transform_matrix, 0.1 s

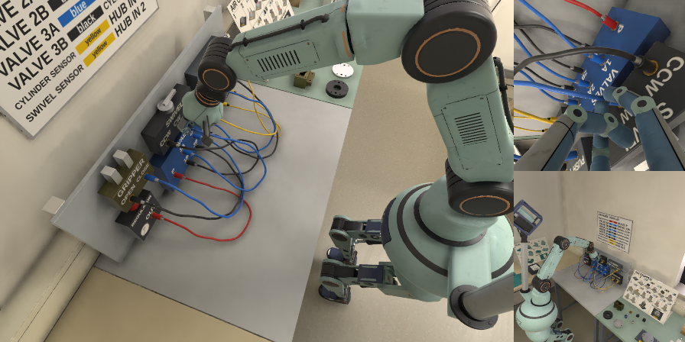R 624 41 203, 42 -1 -91, 91 0 42, 20, tips 0 29 102, 10 8 149, -9 8 149. Base. Camera 312 435 787, 17 -49 -86, -94 -34 1
matrix: 0.002 0.909 0.417 0.624 1.000 0.001 -0.008 0.041 -0.007 0.417 -0.909 0.203; gripper: 0.020; thumb: 0.000 0.029 0.102; index: 0.010 0.008 0.149; middle: -0.009 0.008 0.149
base: 0.000 0.000 0.000

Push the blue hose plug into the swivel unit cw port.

matrix: 0.002 0.908 0.418 0.625 1.000 0.001 -0.008 0.041 -0.008 0.418 -0.908 0.203; gripper: 0.002; thumb: 0.000 0.028 0.101; index: 0.001 0.001 0.143; middle: -0.004 0.001 0.143
